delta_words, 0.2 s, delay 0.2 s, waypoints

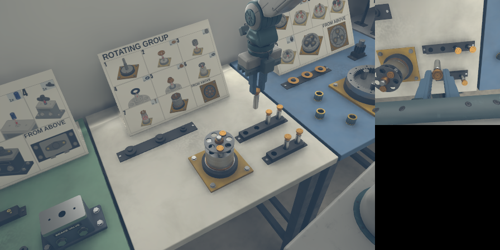R 153 541 698, 0 100 0, 90 0 44, 20. Camera 746, -7 69 72, 100 10 0

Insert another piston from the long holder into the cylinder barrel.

R left 56 up 13 near 74 cw 1 close 20
